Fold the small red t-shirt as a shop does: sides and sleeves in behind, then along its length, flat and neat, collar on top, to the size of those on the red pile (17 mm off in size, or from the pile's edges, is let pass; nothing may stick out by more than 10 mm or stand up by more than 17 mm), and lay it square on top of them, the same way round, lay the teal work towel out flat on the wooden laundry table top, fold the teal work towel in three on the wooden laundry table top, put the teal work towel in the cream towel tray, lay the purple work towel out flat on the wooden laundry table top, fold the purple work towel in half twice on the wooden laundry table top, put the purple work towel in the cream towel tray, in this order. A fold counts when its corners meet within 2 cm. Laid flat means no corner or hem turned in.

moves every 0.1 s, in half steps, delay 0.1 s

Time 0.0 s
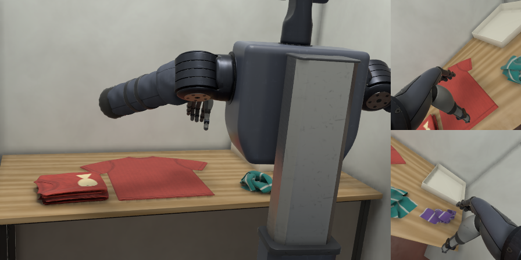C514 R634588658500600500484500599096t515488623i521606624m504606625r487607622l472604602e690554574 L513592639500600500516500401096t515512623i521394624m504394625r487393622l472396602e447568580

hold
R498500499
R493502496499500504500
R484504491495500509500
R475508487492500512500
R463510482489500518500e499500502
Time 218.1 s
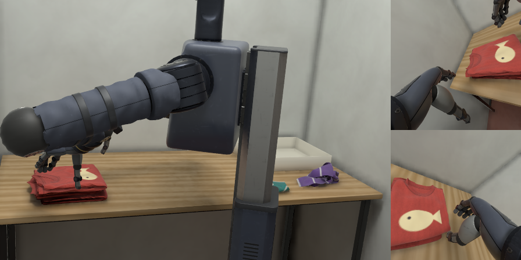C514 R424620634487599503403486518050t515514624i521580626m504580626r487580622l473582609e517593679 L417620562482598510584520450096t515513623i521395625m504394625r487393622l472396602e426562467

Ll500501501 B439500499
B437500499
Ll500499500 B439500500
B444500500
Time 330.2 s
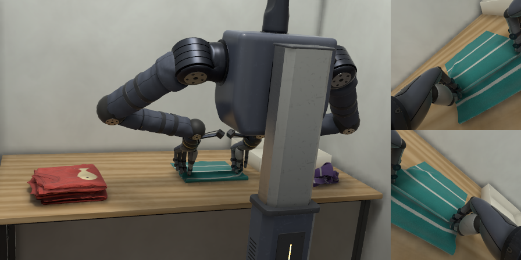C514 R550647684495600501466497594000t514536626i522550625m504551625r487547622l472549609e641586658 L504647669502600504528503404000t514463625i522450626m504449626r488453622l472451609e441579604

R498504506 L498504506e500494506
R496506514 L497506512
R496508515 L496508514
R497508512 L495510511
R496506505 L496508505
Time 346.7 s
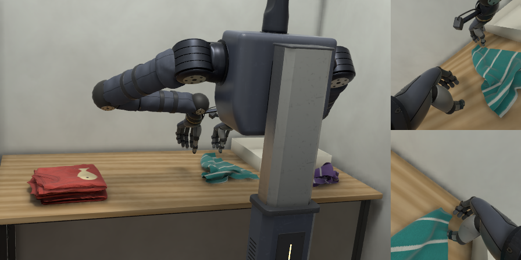C514 R535640733494600504466495594043t515518624i521576626m504575625r487575622l473578610e617579672 L506623668503600507527506404042t515482625i521425626m504425625r488424621l472422609e437569608

Rr500501500
R500498500
R499496502
R499488504
R499482504
R502476501
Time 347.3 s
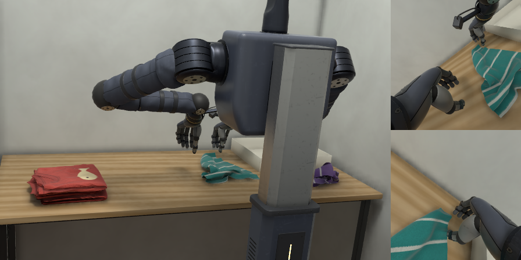C514 R535639733494600504466495594043t515518624i521576626m504575625r487576622l473578610e617578672 L506623668503600507528506404042t515482625i521425626m504425625r488424621l472422609e437569608

R505468491
R512454480
R516444471e536476506
R523454463
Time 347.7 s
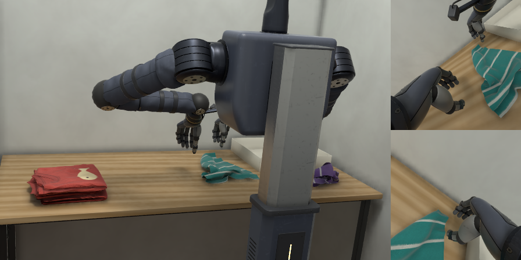C514 R536630730494600504466494594043t515518624i521576626m504575625r487576622l473578610e623575673 L506623668503600507527506404042t515482625i521425626m504425625r488424621l472422609e437568608

R525472455 L500500500
R527486445
R530488442
R533492432
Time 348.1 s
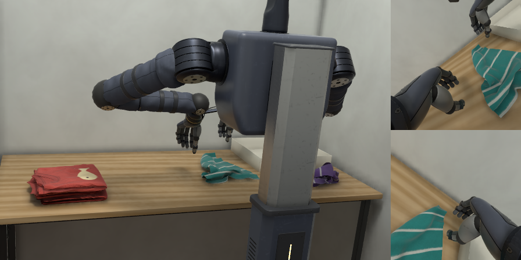C514 R541624722494600504466494594043t515518624i521576626m504575625r487576622l473578610e630574672 L506623668503600507527506404042t515482625i521425626m504425625r488424621l472422609e437568608

R536492427e551498481
R538496421498500501500e551496479
R537498423
R529500438
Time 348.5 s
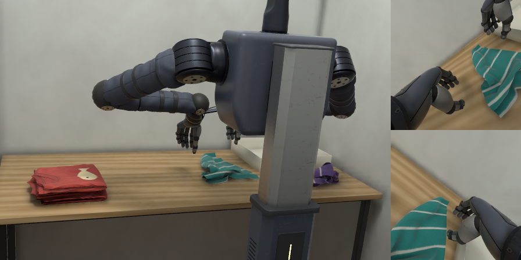C514 R550623704493600504466494594043t515518624i521576626m504575625r487576622l473578610e643574666 L506623668503600507527506404042t515482625i521425626m504425625r488424621l472422609e437568608

R519500460
R508500479
hold
R500500500
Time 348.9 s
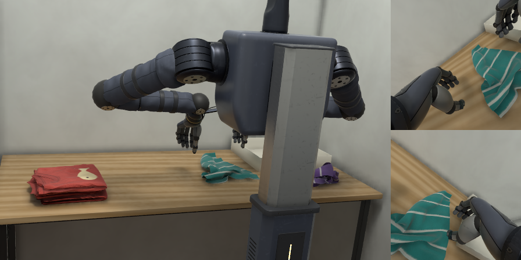C514 R553623696493600504466494594043t515518624i521576626m504575625r487576622l473578610e646574664 L506623668503600507528506404042t515482625i521425626m504425625r488424621l472422609e437568608

hold
R502500501 L502500499t500494500i500505500m500504500r500504500l500504500
R505506495500498500500 L509504496498498499500i500506500m500505500
R514514487500496500500 L521510493498496499500t500494500i500506500m500505500r500504500l500504500
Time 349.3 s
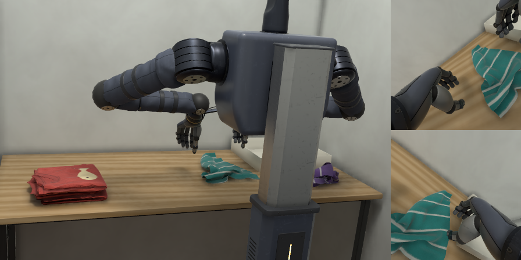C514 R554623696494600503466495594043t515518624i521576626m504575625r487576622l473578610e646574664 L506623667503600506528505404034t515477625i521429626m504428625r488427621l472425609e437569609

R522522479498494499500 L536520489498492499500t500499500i500502500m500502500r500505500l500505500
R528530472496494499500 L545528485498490499500t500495499i500504499
R529536470496494499500 L548534484498488499500t500498500i500502500m500502500r500502500
R527540470498492499500 L545538485496488499500t500497499i500503499m500501500r500501500
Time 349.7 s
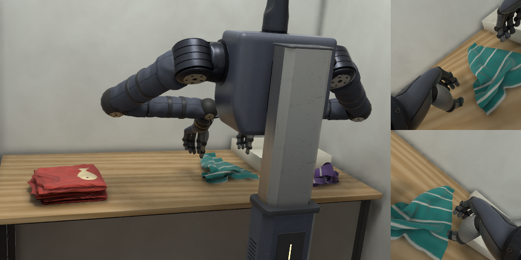C514 R559629691494600501462497592043t515518624i521576626m504575625r487576622l473578610e652574659 L515629665503600505535504406026t515473624i521433625m504430625r488432621l472430609e445576613

R522542471498492499500 L541540488497490497500t500493498i499504499m500502499e541532515
R520542472498494499500 L534542489498492499500t500501500i500499500m500501500e537528510
R517544476498498499500 L530546489500494500500e534530505
R515546477 L527548491e529528500
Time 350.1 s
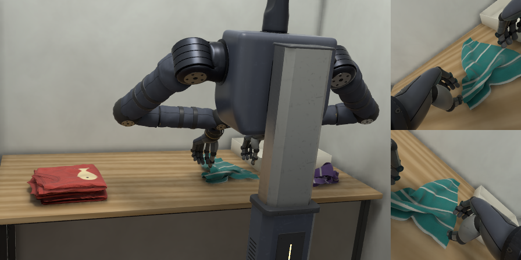C514 R563639685495600499458498591043t515518624i521576626m504575625r487576622l473578610e656575655 L523638662504600504541502409024t515472624i521434625m504432625r488432621l472430609e454583615

R511538482 L518540495
R507526489 L511530497
R502524494 L505526497
R499526496 L502524501
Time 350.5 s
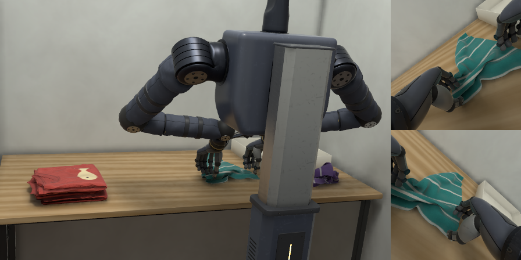C514 R565645682495600499458498591043t515518624i521576626m504575625r487576622l473578610e657577653 L526645661504600504541502409026t515474624i521433625m504432625r488432621l472430609e457587615

R500522500e496504501 L499522502
R500516500 L500518500
R499510502 L500512500
R500508500 L500506500
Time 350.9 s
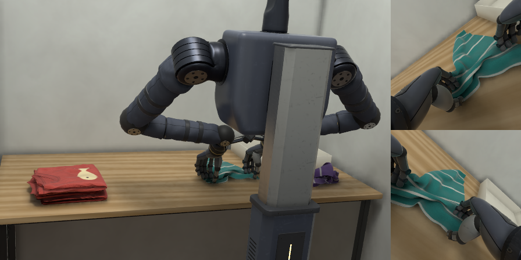C514 R565649682495600499458498591043t515518624i521576626m504575625r487576622l473578610e656579652 L526649662504600504541502409026t515474624i521433625m504432625r488432621l472430609e458588613

R500504500 L500504500
hold
hold
Rt500504500i500494500m500496500r500495500l500498500 Lt500497500i500504500m500504500r500503500l500505500
Rt500505500m500495500l500497500 Lt500496500m500505500r500504500
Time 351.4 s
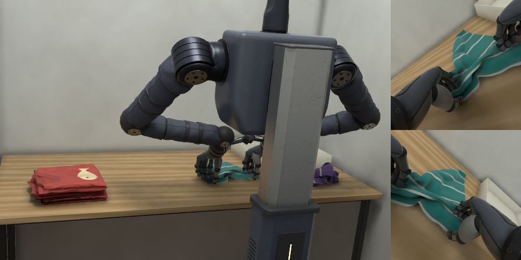C514 R565650682495600499458498591042t515518624i521575626m504575625r487576622l473578610e656579652 L526650662504600504541502409026t515474624i521433625m504432625r488432621l472430609e458589613

R499502502i500493500m500495500r500495500 Li500505500r500504500l500506500
Rt500505500i500493500m500495500r500495500l500497500 Lt500496500i500505500m500505500r500504500l500506500
Ri500493500m500495500r500495500l500497500 Li500505500m500505500r500504500l500506500
Rt500505500i500493499m500495500r500495500l500496500 Lt500497500i500505500m500505500r500504500l501506500
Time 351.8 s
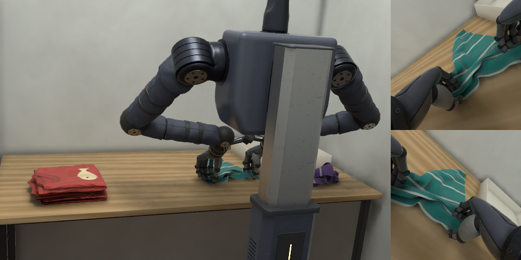C514 R565650682495600499458498591031t515522624i521567626m504570625r487570622l473575610e656579652 L526650661504600504541502409017t515470624i521438625m504438625r488437621l472437609e458589613

Rt500505500i500493499m500495500r500494500l500496500 Lt500496500i500505500m500505500r500504500l501506500
Rt500505500i500494500m500495500r500495500l500496500 Lt500496500i500505500m500505500r500504500l500506500
Rt500505500m500495500r500494500l500495500 Lt500495500i500506500m500505500r500504500l500506500
Rt500505500i500495500m500495500r500494500l500495500 Lt500495500i500506500m500505500r500504500l500506500
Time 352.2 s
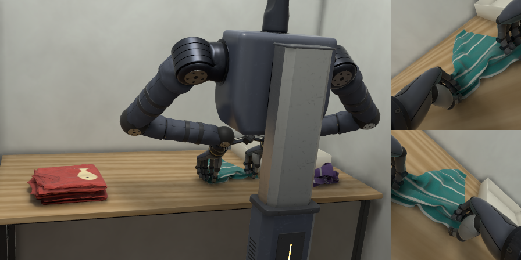C514 R565650682495600499458498591018t515527625i521558626m504563625r487562622l473569610e656579652 L526650662504600504541502409007t515466624i521444626m504445625r488443621l472445610e458589613

Rt500505500i500494500m500495500r500494500l500495500 Lt500494500i500507499m500505500r500504500l500505500
Rt500506500i500494500m500495500r500494500l500494500 Lt500494500i499507498m500505500r500504500
Rt500506500i500494499m500495500r500494500l500494500 Lt500497499m500506499r500504500
Rt500506500i500494498m500495500r500494500l500494500 Lt500491498i499506498m501503499r500506500
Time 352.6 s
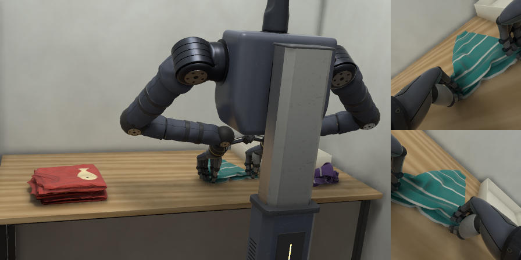C514 R565650682495600499458498591008t515532625i521553626m504558625r487555622l472563610e656579652 L526650662504600504541502409002t515465626i522449626m503449626r488447621l472451610e458589613

Rt500507500m500495500r500494500l500494500 Lt501485496i499509497m501504498
Rt500503499m500494500r500495499l500494500 Lt501481494i499511496
Rm500494499l500494500 Lm500504498
Rt500507498i499500500m500498499l500493499
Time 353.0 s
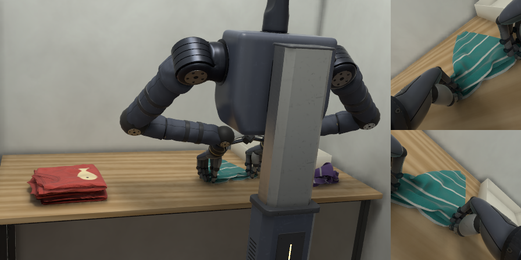C514 R565649682494600499458498591001t515534626i521549625m504552626r487548622l472555610e656579652 L526650662504600504541502409000t515464625i522449626m504450626r488453621l472451610e458589613

Rt500513497i499498499
Rt501518495i499496498m501498498
Rt501519494i500493497
L498504501
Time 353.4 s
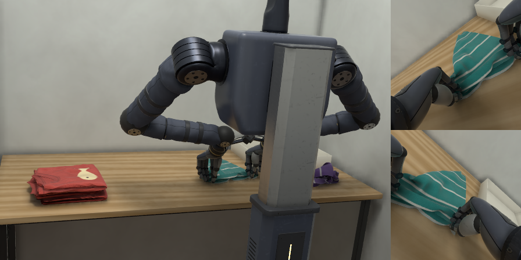C514 R565650682494600499458498591000t515537625i521551625m504551625r487547621l472549609e656579652 L526650662504600504541502409000t515464625i522450626m503450626r488453621l472451610e458589613

R501504502
L499504502
R501504504 L499504502
hold
R501504504 L497504503
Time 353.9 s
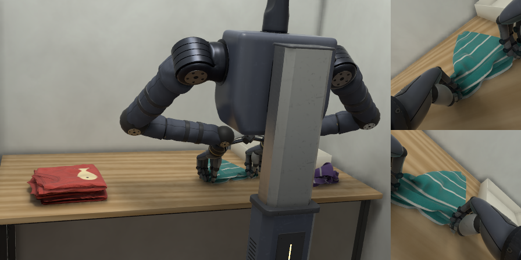C514 R565650682494600499458498591000t516538625i522551625m504551625r487547621l472549609e656579652 L526650662504600504541502409000t515463625i522450626m503450626r488453621l472451610e458589613

R501504504
L499504504m501504498
R499504504 L499504504
hold
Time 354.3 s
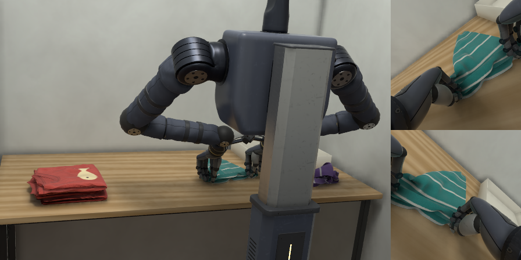C514 R565650683494600499458498591000t516538625i522551625m504551625r487547621l472549609e655579652 L526650662504600504541502409000t515463625i522450626m504450626r488453621l472451610e458588613

R500504506 L497504503
hold
hold
R501504504
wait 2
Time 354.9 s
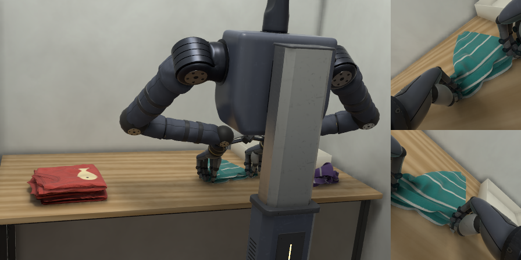C514 R564650683494600499458498591000t516538625i522551625m504551625r487547621l472549609e655579653 L526650662504600504541502409000t515463625i522450626m504450626r488453621l472451610e458588613

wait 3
R501500502500500500500 L497498503
R501492504 L496492505
R500480506502498501500 L495482509502502501500e493486511
R500470506504496501500i498492497 L492470512504502501500
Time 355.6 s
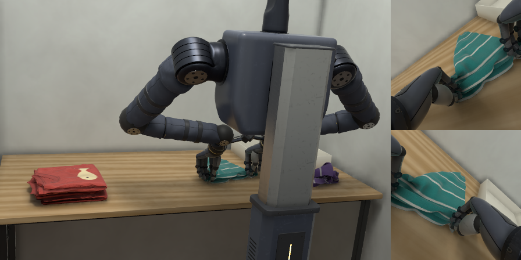C514 R565648684494600500457498590000t515539625i522551626m504551625r487547621l472549609e656578653 L525648664504600505540503409000t515463625i522450626m504450626r488453621l472451610e457587614

R499466504505496504500 L492464512503502503500
R498464506505496504500 L490464514505502504500
R498462508504498501500 L490464514506502502500
R495464509504502501500 L488464515504504501500
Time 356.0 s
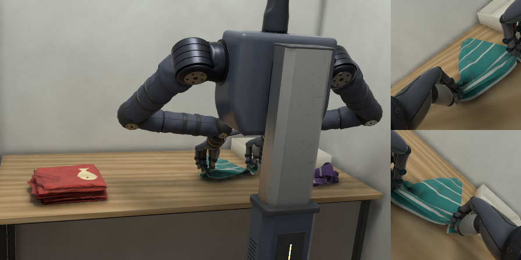C514 R564640685493600503455494589000t515540625i521552626m504551625r487547621l472549609e658575654 L523640667502600508539507408000t515463625i522450626m504450626r488453621l472451610e454584616

R493464511503504503500 L488464515504504501500
R493464511504504501500 L488466515504504501500e487476509
R492466512504502501500 L488464515504502501500
R490466514504502501500e494490513 L485466517503502503500
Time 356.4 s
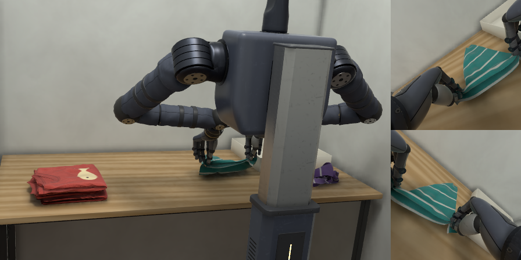C514 R563632688491599506457491590000t515540625i521552626m504551625r487547621l472549609e657574655 L520632670502599511536509407000t515463625i522450626m504450626r488453621l472451610e451579617

R490468514503504503500e494490515 L485468517503504503500
R491470512503504503500 L488470513504504501500
R494480509 L489478509
R494486507 L492486506t501483494
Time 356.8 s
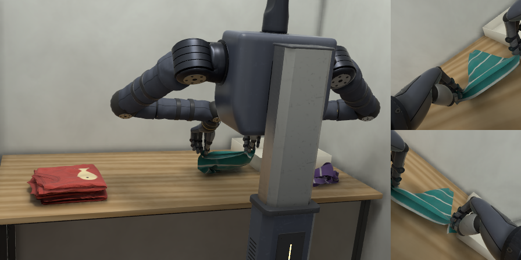C514 R561626691490599508459488591000t515540625i521552626m504551625r487547621l472549609e657572657 L518626673501599513534512407000t515463625i522450626m504450626r488453621l472451610e449576618

L497494503
R499498502
hold
R500500500502500501500
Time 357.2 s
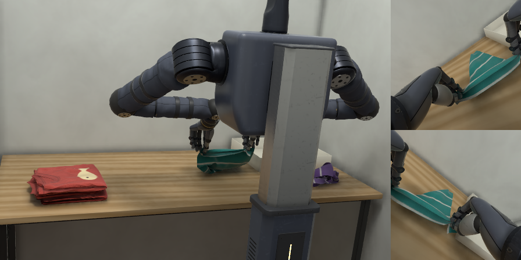C514 R560625691490599508459488591000t515540625i521552626m504551625r487547621l472549609e656572658 L517625674501599513534512407000t515463625i522450626m504450626r488453621l472451610e448575618

hold
hold
R499496502 L499496502502500501500
R496492505 L496492505
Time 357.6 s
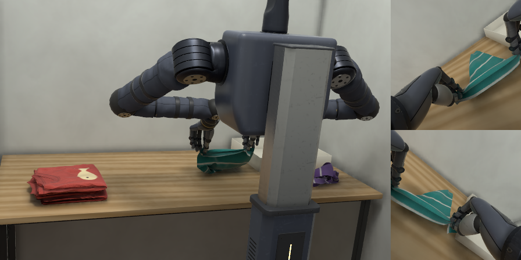C514 R560625691490599509459487590000t515540625i521552626m504551625r487547621l472549609e656572658 L517625674501599514534513407000t515463625i522450626m504450626r488453621l472451610e448575618

R493486511502502501500 L493486511502502501500
R492480514504502501500 L489480516504502501500
R488472520504500501500 L488472522
R485466525506500502500 L484466527505502504500e491474510
